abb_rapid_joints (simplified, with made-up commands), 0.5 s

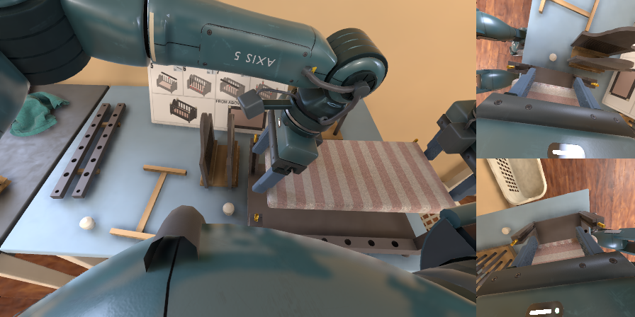R joints 121 107 -109 138 -93 108 -45, 241 -414 178, -2 -11 -99, -97 25 -1, 76. L joints 107 -19 -101 84 -74 99 -6, 322 -103 181, 10 38 -92, 97 -25 0, 75. Torso joints 322. Base. Head -12 52. Camera 103 -16 503, 60 -13 -79, -21 -98 0
T_ROB_R: MoveAbsJ [120.9,107.5,-109.1,138.1,-93.1,108.1,-44.7], v10, fine, tool0;
T_ROB_R: g_MoveTo 75.5;
T_ROB_L: MoveAbsJ [107.3,-18.7,-100.9,83.6,-74.0,98.9,-5.7], v10, fine, tool0;
T_ROB_L: g_MoveTo 75.2;
Set_torso [322.5];
Set_base [0.0,0.0,0.0];
Set_head [-12.1,52.1];

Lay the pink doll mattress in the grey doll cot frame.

T_ROB_R: MoveAbsJ [112.3,107.3,-110.9,138.7,-98.1,99.5,-43.9], v80, fine, tool0;
T_ROB_R: g_MoveTo 75.4;
T_ROB_L: MoveAbsJ [103.8,-19.7,-104.4,83.4,-76.6,95.0,-4.8], v80, fine, tool0;
Set_base [-0.2,0.0,0.0];
